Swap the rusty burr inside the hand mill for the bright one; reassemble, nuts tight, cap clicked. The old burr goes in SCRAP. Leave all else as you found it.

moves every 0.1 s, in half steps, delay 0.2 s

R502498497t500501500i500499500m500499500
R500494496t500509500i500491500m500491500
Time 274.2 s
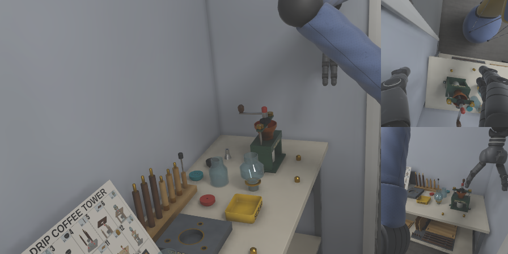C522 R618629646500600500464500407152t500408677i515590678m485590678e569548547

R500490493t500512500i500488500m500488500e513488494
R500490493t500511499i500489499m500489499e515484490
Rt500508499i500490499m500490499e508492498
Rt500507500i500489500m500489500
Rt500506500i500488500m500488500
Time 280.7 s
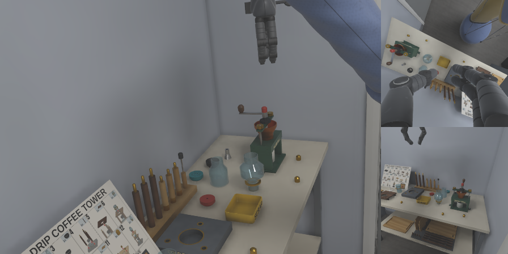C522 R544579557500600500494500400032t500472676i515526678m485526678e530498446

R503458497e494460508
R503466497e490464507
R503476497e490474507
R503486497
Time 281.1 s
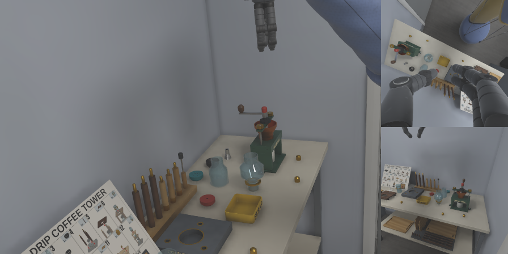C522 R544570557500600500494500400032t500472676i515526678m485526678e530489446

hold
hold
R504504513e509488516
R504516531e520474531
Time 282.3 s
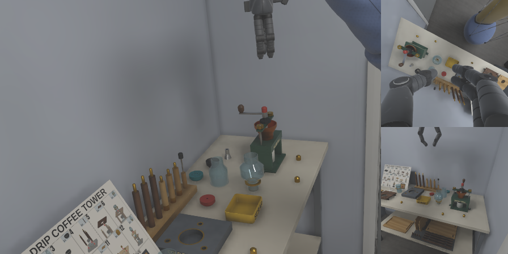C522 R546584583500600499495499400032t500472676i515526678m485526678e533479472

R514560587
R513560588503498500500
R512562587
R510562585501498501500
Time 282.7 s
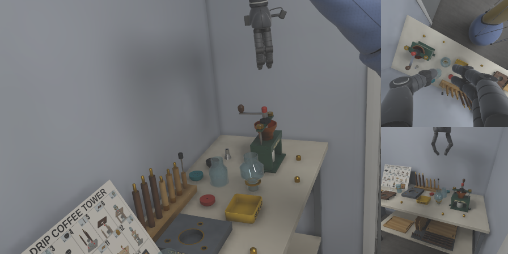C522 R548597602501600499496499400032t500472676i515526678m485526678e529485494

R510564585
R512566584503498500500
R512568581
R511570577
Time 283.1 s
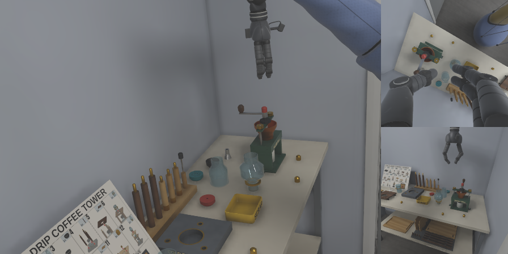C522 R549611621500600499497499400032t500472676i515526678m485526678e528494516

R510572570
R510570558503498503500e509552578
R508554536e505540555
R505536514e497532532
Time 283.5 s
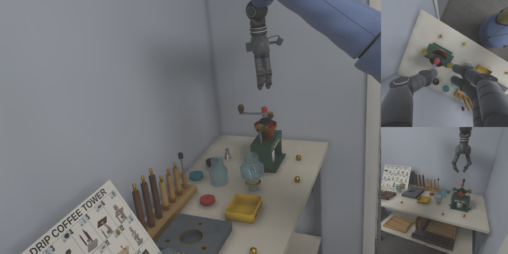C522 R550627638501600499498499400032t500472676i515526678m485526678e529505534

R503516500e496520517
R502504496
R503498497501500499500
hold
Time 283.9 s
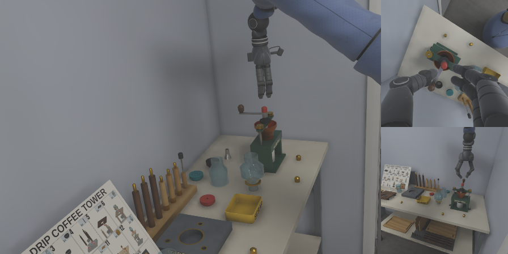C522 R551637643500600500499500400032t500472676i515526678m485526678e529510541

R501498499
hold
hold
hold
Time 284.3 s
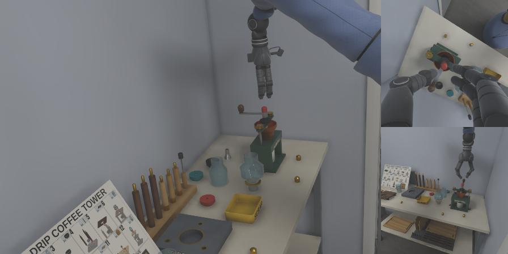C522 R551637643500600500499500400032t500472676i515526678m485526678e529510541

hold
hold
R500496497
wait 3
R501510499500504500500
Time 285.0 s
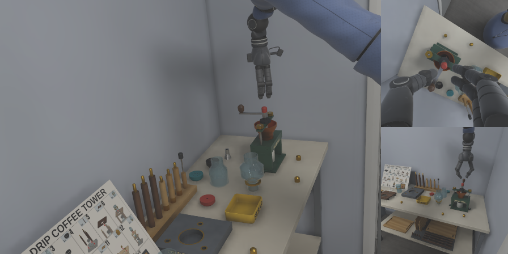C522 R551637643500600500499500400032t500472676i515526678m485526678e529510540

R500526500500506500500
R500542503500508500500
R500546506501510501500
R503546503501508501500
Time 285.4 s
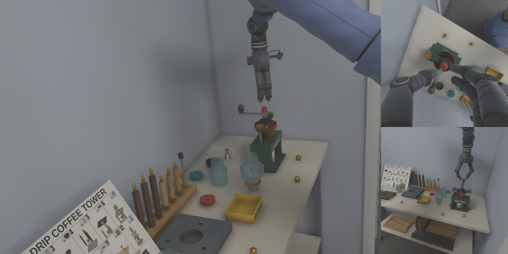C522 R550641643501600500496500400032t500472676i515526678m485526678e528512542

R501542499
R503532497
R503522497
R503510497
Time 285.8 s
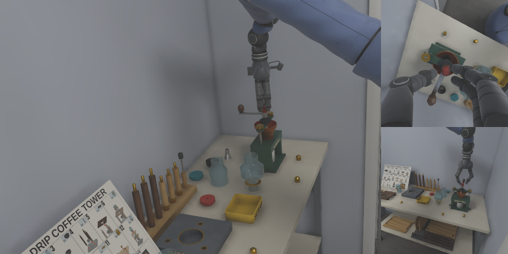C522 R550651645500600500492500400032t500472676i515526678m485526678e527517545

hold
hold
Rt500504500i500496500m500496500
Rt500505500i500495500m500495500
Ri500495500m500495500
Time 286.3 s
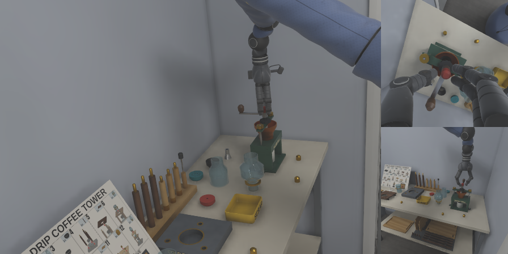C522 R550654644500600500492500400032t500472676i515526678m485526678e526519546

Rt500505500i500495500m500495500
Rt500505500i500495500m500495500
Rt500505500i500495500m500495500
Rt500505500i500495500m500495500
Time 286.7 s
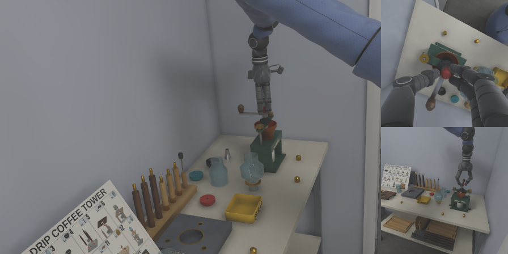C522 R550654645500600500492500400019t500478676i515520678m485520678e526519546

Rt500505500i500495500m500495500
Rt500499500i500500499m500495500
Rt500499500m500495500
Rt500514494i500489496m500491496
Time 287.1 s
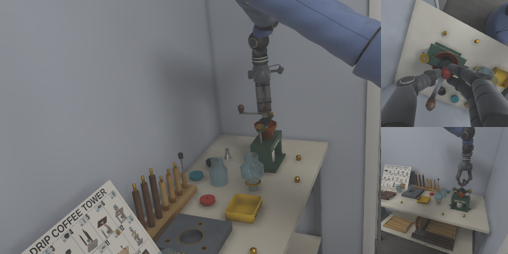C522 R550654644500600500492500400011t500483677i515517679m485515678e526519546

Rt500527487i500479492m500482491
Rt500527487i500478492m500481491
Ri500480492
Rt500524488
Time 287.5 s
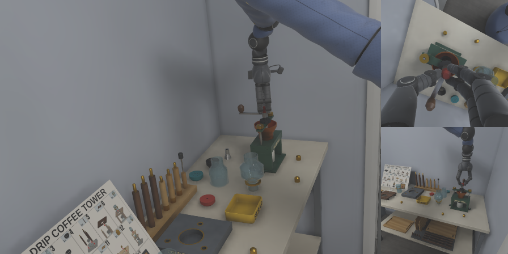C522 R550654645500600500492500400007t500485676i515515677m485512677e526519546

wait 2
R502488496
R502480496
R501476499t500526486i500479490m500482491
R502470496t500529484i500476488m500479489
R502478496t500524488i500479491m500482492
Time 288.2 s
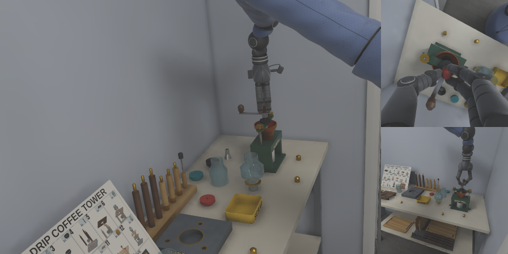C522 R550652645500600500492500400006t500485676i515515678m485512677e526519546

R501480499m500483492
R500478500
R501476499
R503482497
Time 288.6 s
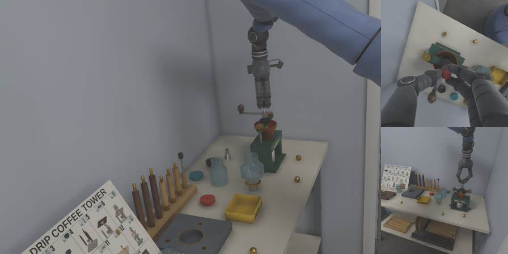C522 R550648644500600500492500400006t500485676i515515678m485512677e527516545

hold
hold
hold
hold
R502482487t500521490i500481492m500485494
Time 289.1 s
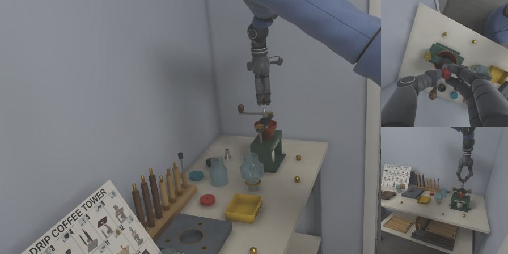C522 R550645645500600500492500400006t500485676i515515678m485512677e528515544

R501470472t500516493i500485494m500490496
R500478441500498500500t500512495i500488495m500493497
R498496412500496500500t500509497i500490496m500495498e470492449
R499516398500496500500t500507497i500491496m500496498e462500443
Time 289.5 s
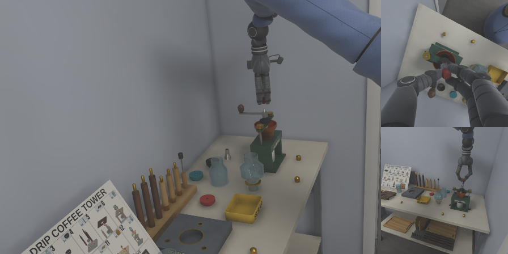C522 R550643642500600500492500400006t500485676i515515678m485513678e527513541

R501532394499496499500t500506498i500492497e457512444
R501544394499496499500e457522447
R500546397499494499500t500506498e458524449
R502548398500494500500m500496499
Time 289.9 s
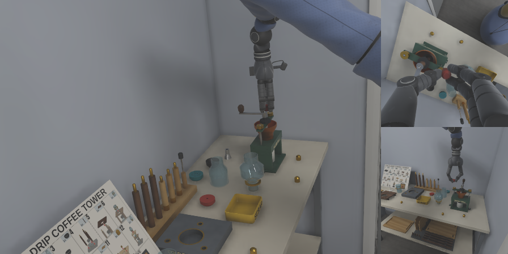C522 R550646622500600501494501400008t500484676i515516678m485514678e519511527

R500552400499494501500
R500558402497494500500m500497499
R500562405499494499500
R501564407500494500500t500506498i500493498e465540464
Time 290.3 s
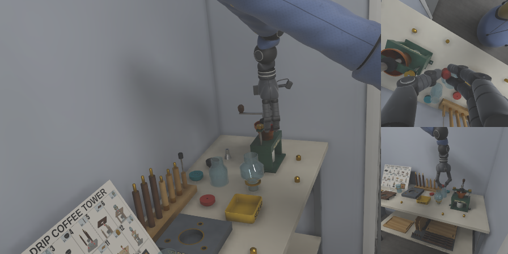C522 R550658600500600501499501400008t500484677i515516678m485514678e510516514

R501566409500494500500e467542470
R501572415m500497499e467548476
R499578419499496501500t500505498i500493497e464560481
R500584429499496501500e464572490
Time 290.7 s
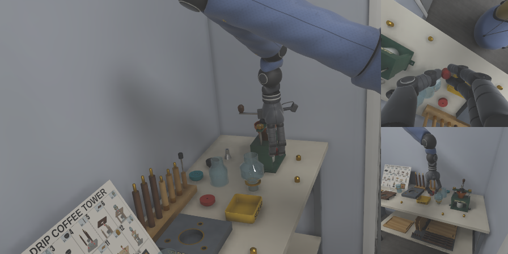C522 R549672581500600501503501400009t500484677i515516678m485514678e502524505

R501588442500496500500e466578496
R502582463e473574509
R502572482500498500500e481568520
R503562494
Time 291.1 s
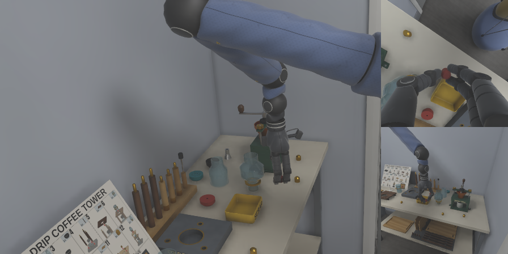C522 R549691566500600501506501400009t500483677i515515678m485514678e494538501

R503554497
R503540497
R501524499t500504498i500495498m500498499
R501508499t500501500i500498500m500499500
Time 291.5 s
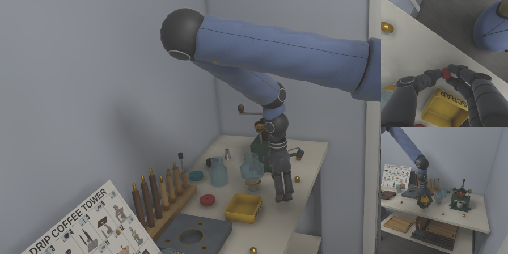C522 R549706564500600500507500400009t500483677i515515678m485514678e491551504

R501500499t500499500i500501500m500501500
Rt500498500i500502500m500502500
Rt500497500i500503500m500504500
Rt500496500i500504500m500505500
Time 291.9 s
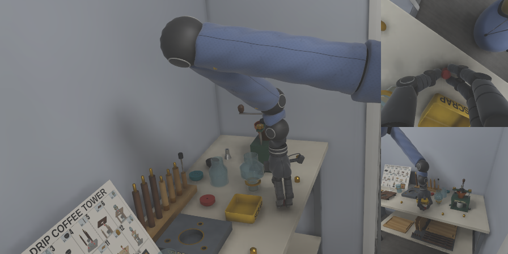C522 R549710564500600500507500400010t500482677i515516678m485514678e490554505

Rt500491500i500510500m500512500
Ri500508500m500510500
Rm500507500
hold
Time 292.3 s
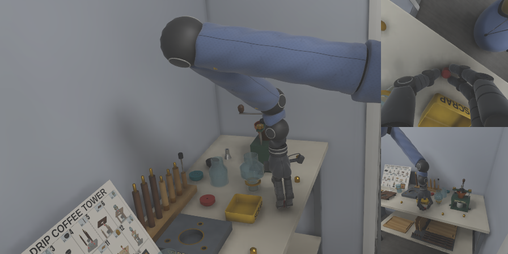C522 R549710564500600500507500400021t500477677i515521678m485520678e490554505

hold
hold
R503478497
R501456499
R500434497
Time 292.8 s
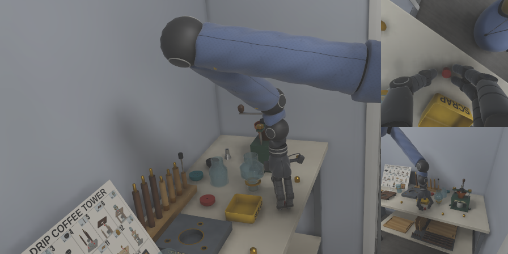C522 R549710564500600500507500400032t500472677i515527678m485527678e490554505

R500420500e518432481
R502408514500502500500
R503402536
R502404555497504500500
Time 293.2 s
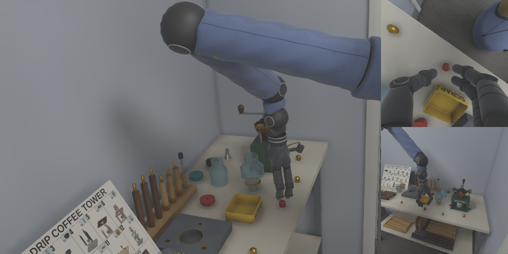C522 R549697564500600501507501400032t500472677i515527678m485527678e493543501

R503412568499504499500
R504418578500504500500e534448534
R503422584500506500500e536454543
R505426588500506500500e536462548
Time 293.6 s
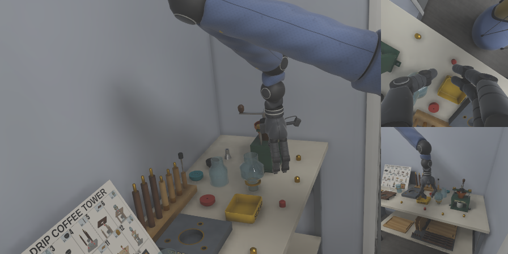C522 R549677575500600500504500400032t500472677i515527678m485527678e499528502

R504432591500506500500e533474551
R503436592501506499500e534476553
R503440595501506499500
R504442596501506501500
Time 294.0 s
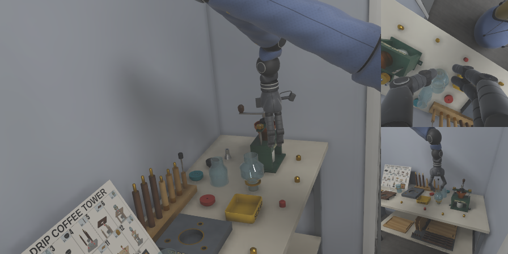C522 R550662594500600500500500400032t500472677i515527678m485527678e507518511

R504446596501506501500
R505452601
R504458602503504500500
R504468605501504501500
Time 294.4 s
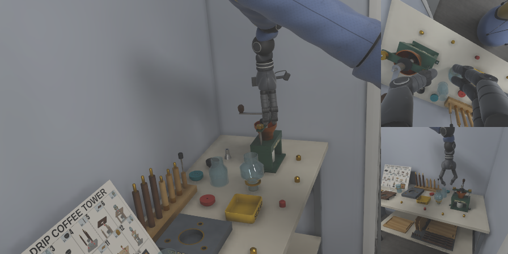C522 R550650615500600499496500400032t500472677i515527678m485527678e516513523

R504484599501504501500e549510586
R505510577e536522575
R503532548503502500500
R502548520
